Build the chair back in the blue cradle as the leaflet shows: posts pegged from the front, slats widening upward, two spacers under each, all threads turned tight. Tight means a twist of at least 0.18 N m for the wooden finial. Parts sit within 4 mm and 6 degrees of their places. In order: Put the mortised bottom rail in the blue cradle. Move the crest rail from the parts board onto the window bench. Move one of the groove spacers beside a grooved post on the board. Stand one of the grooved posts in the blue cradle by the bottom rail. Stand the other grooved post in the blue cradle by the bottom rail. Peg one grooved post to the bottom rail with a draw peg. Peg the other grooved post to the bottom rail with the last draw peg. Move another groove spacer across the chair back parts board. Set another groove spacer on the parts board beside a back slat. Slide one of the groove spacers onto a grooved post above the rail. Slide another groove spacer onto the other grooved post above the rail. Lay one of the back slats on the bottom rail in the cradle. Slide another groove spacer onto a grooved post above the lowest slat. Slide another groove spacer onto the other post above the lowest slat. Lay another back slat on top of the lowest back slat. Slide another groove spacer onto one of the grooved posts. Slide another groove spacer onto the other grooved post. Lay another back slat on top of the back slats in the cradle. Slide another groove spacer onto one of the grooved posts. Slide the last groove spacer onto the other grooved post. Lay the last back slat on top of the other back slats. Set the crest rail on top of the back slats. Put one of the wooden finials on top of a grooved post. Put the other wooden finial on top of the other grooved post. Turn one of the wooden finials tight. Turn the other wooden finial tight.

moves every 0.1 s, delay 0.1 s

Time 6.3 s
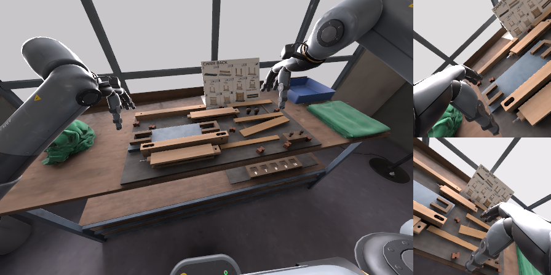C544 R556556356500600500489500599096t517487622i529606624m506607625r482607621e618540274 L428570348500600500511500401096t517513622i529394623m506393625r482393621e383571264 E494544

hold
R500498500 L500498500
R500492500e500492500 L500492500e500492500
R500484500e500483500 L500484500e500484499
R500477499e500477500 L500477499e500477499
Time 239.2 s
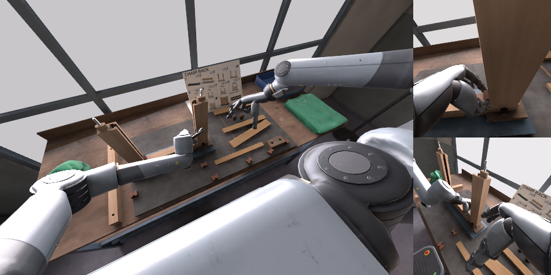C555 R537609345480590460420508560096t517487622i529605624m506606625r487541566e610524287 L481659356538590523564492424007t517469623i525438624m506455563r486457556e414588269 E476555

R501507501502488502500t500511502i499488501m500488500 Lt500501500i500499500
R502512501503480504500t500513501i499487500m500489500 Lt500501500i500499500
R503515501504473505500i499490500m500488500 Lt500501500i500498500
R504517502504469505500i499489500m500488500 Lt500502500i500498500
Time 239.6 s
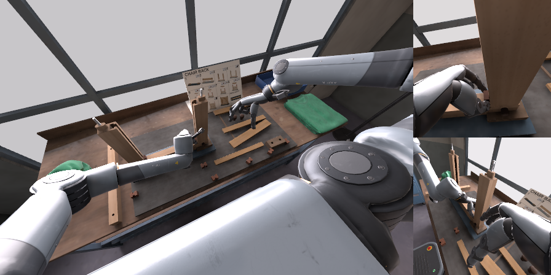C555 R537612346484590460411504545081t517496624i528593625m506595625r487541566e609526291 L481659356538590523564492424010t517472623i525436625m506455563r486457556e414588269 E476555

R504518501505468506500i499489500m500488500 Lt500505500i500495500m500500502r500501502
R503518500505468506500t500503498i499490500m500494500e485515529 L497496498t500506500m500501505r500501505
R503518500505468506500t500508500i500496500m500495500 L493491496t500504500i500496500m500500506r500501505
R503517500505468505500t500511500i500497500m500496500 L489487495m500500506r500501505
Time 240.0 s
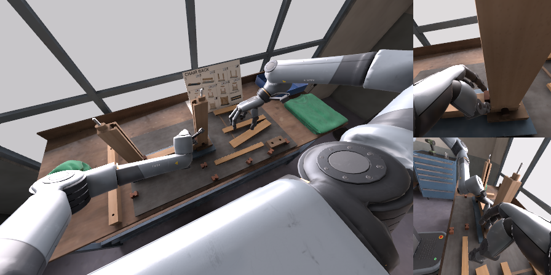C555 R540620346494592461400493500060t517503624i527580625m506581625r487541566e604533303 L481659355538590523564492424016t517476623i525432625m506455565r487458558e413587268 E476555

R503519499505468505500t500506500i500499500m500499500 L487486494m500500506r500501505
R503520499505468506500i500496499m500497499 L488486495r500501505
R504521499505468506500i500499500m500499500 L491490496m500501503e488491497
R505522499505468505500 L495495497
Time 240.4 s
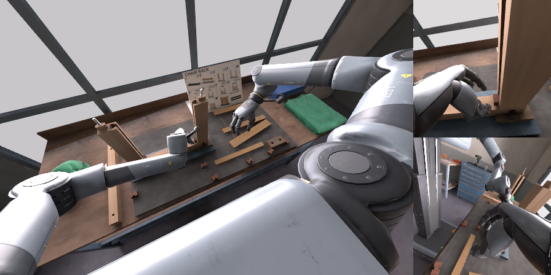C555 R542628346502594467413486454049t517512624i526577625m506578625r487541566e597540313 L476653353538590523564492424018t517477623i526430625m506456573r487459565e407585266 E476555

R504523499505468505500t500508499i500497500m500497499r500500499e482514516 Lm500500501
R504525498505468506500t500502500i500501500m500500499r500500501e482512514 Lm500500501
R505526498505468506500t500503500i500499500m500499500e485513511 L500500500
R505527498505468505500i500502500m500502501r500500501
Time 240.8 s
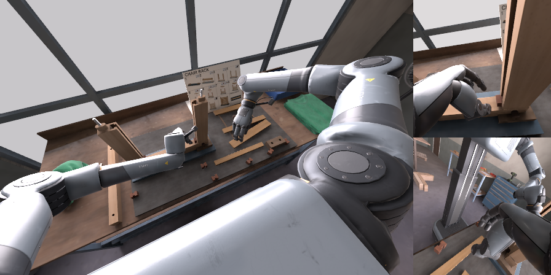C555 R544638346507597476445483418042t517516623i526575625m506575624r487541566e590547320 L474652353538590523564492424018t517478623i526430625m506456575r487459566e406583266 E476555

R505528498505468505500
R506531498505468506500
R507533498505468506500
R507535498505469506500
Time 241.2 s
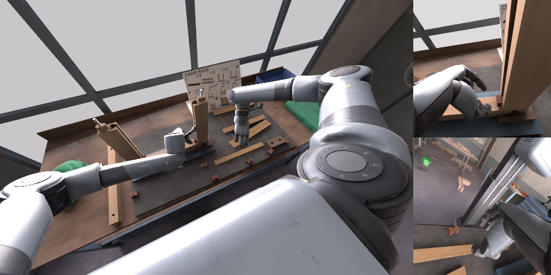C555 R546651346506599486491487401044t517516624i526577625m506577625r487540567e584554323 L475652353538590523564492424018t517478623i526430625m506456575r487459566e406583266 E476555

R506534498505471505500e492511503
R505528498504476504500
R503519499503483503500
R502510499502492502500
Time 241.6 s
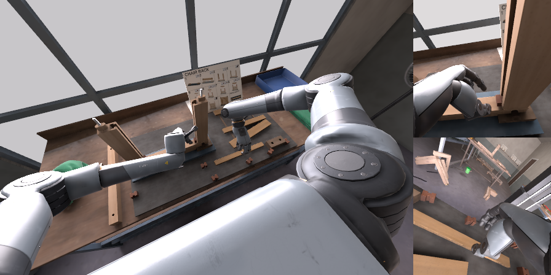C555 R548665345502600494533494406044t517516624i526577625m506577625r487540567e581559324 L475652353538590523564492424018t517478623i526430625m506456575r487459566e406583266 E476555

hold
R501500500501500500500
hold
hold
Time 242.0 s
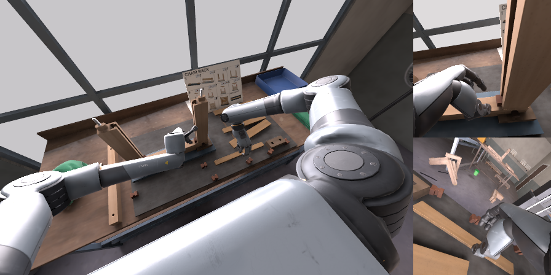C555 R549668345501600496540496409044t517516624i526577625m506577625r487540567e581560324 L474652353538590523564492424018t517478623i526430625m506456575r487459566e406583266 E476555

R500504500
R500510500
R500515500
R500517500
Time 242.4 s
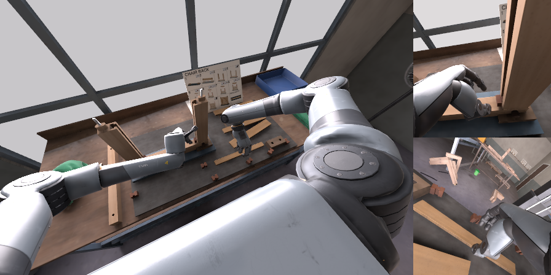C555 R549670345501600496540496409044t517516624i526577625m506577625r487540567e580562324 L475652353538590523564492424018t517478623i526430625m506456575r487459566e406583266 E476555

R500517500
R500515500
R500511500
R500508500
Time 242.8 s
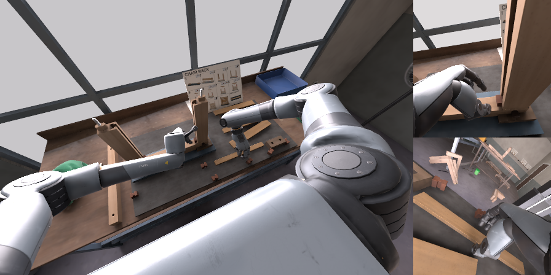C555 R549677345501600496540496409044t517516624i526577625m506577625r487540567e577567325 L475652353538590523564492424018t517478623i526430625m506456575r487459566e406583266 E476555

hold
hold
hold
Rt500505500i500495500m500495500
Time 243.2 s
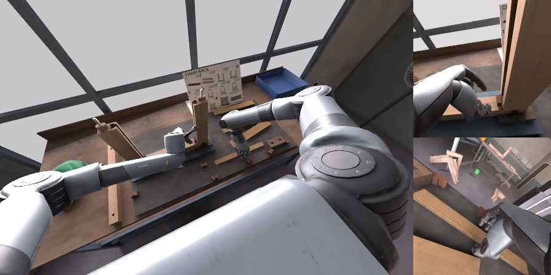C555 R549679345501600496540496408044t517517624i526577625m506577625r487540567e577568325 L475652353538590523564492424018t517478623i526430625m506456575r487459566e406583266 E476555

hold
R500501499499500499500i500495500m500495500
Rt500505500i500495500m500495500
Rt500505500i500495500m500495500
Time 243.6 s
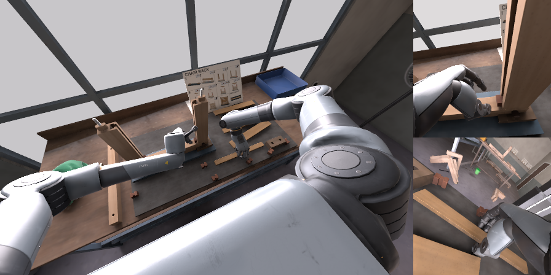C555 R549678346501600496540496408037t517518624i526572625m506572625r487540567e577568325 L475652353538590523564492424018t517478623i526430625m506456575r487459566e406583266 E476555

Rt500506500i500495500m500495500
Rt500506500i500495500m500495500
Rt500507500i500495500m500494500
Rt500508499i499495500m500494500
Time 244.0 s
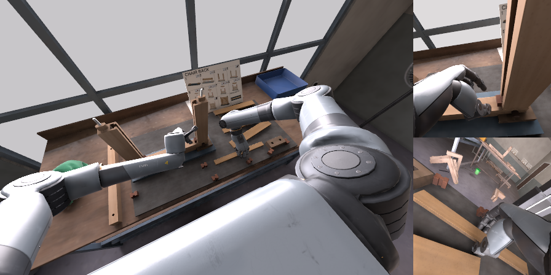C555 R549678346501600496540496408031t517519624i525566625m506566625r487540567e577568325 L475652353538590523564492424018t517478623i526430625m506456575r487459566e406583266 E476555

Rt500509499i499494500m500494500
Rt500509499i499494500m500499500
Ri500498499m500497499
Rt501516497i500495498m500494497r500500498
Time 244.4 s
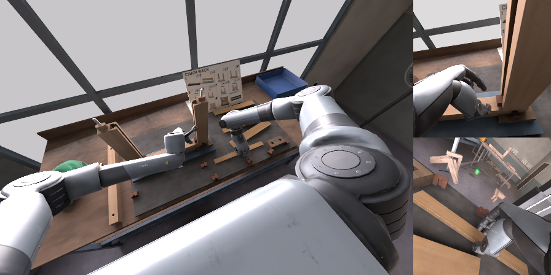C555 R549678346501600496540496408025t517520624i525562626m506562625r487540567e577568325 L475652353538590523564492424018t517478623i526430625m506456575r487459566e406583266 E476555

Rt502524494i499492497m500490496r500500497
Rt502526493i499490497m500490496
Rt502526493i499489497m500489496r500500497
Ri499489496m500489495r500500497
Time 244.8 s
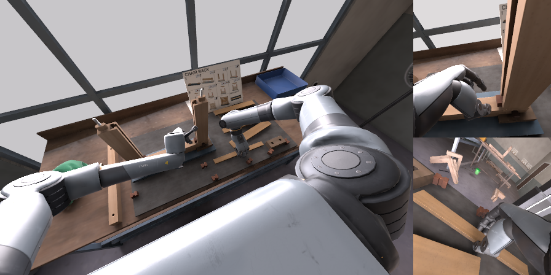C555 R549678346501600496540496408023t517522624i525561625m506561625r487541564e577568325 L475652353538590523564492424018t517478623i526430625m506456575r487459566e406583266 E476555

Rr500500497
Rr500500497
R501498498 L499495498500501500500
R500492498r500500497 L496486496500504500500
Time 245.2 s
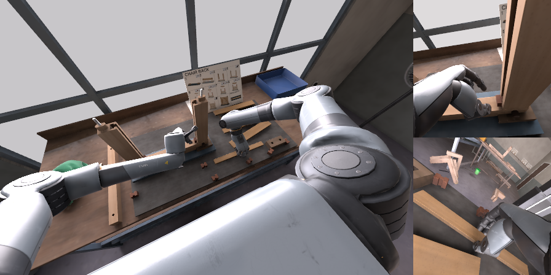C555 R549678345501600496540496408022t516522624i525561625m506561625r487541560e576568325 L475651353538590522564492423018t517478623i526430625m506456575r487459566e406583266 E476555

R500484499 L491474492500507500500
R499476500e508482501 L487462488500509500500e473473491
R499475499r500501498e508481501 L483455484500511500500e468465486
R499479500 L482453482500513500500e468461483
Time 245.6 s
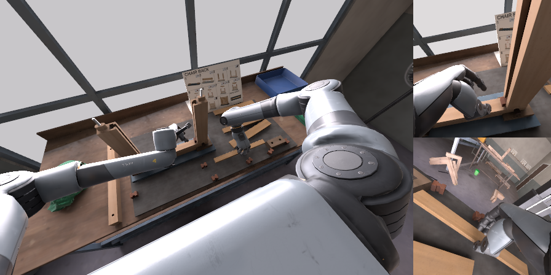C555 R549671345501600496540496409022t516522624i525561625m506561625r487541558e579564324 L470639348540590519555492417018t517478623i526430625m506456575r487459567e398576263 E476555

R497483497500500501500 L481453481499515500500
R491483493502500501500t503525493r500502499 L480454480499517499500
R484477488504500502500 L478455478499518499500
R477467484506500502500 L476457476500519500500
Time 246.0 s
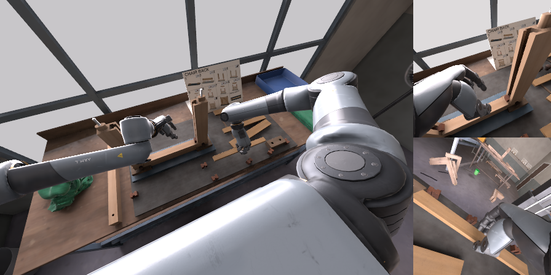C555 R546663343500600498540498409022t516522624i525561625m506561625r486543556e582558324 L462619340544590509535492407018t517478623i526430625m506456575r487459567e385560253 E476555

R472459482507500503500e507487496 L475460474500520500500e483451463
R470456482507499503500 L474464473499521500500
R471454486508499503500 L473469474499521500500
R471453489507500503500 L474475475499521500500
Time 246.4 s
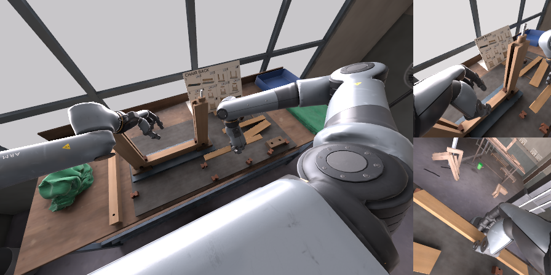C555 R535646337496600509541510409022t517523624i525561625m506561625r486543556e588550321 L451604328544590496507492401018t517478623i526430625m506456575r487459567e377541238 E476555

R471453492506500503500 L474478476499520499500
R470452493506500503500e497475500 L475480476499520499500
R470452494507500503500e494474501 L474481475499521500500
R470452496507500503500 L473481473499522500500
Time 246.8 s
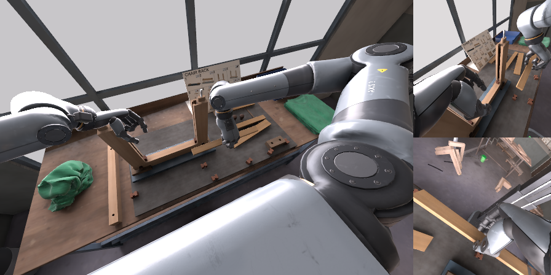C555 R522625333492598520541522411022t517523624i525561625m506561625r486543556e589540320 L440594317541590483478492403018t517478623i526430625m506456575r487459567e376529224 E476555

R470451498506499503500 L471479471500524500500
R470452499506499503500 L471478469499525499500
R470453500507500503500 L470475469499526499500
R469454501507500503500 L470473470499525499500
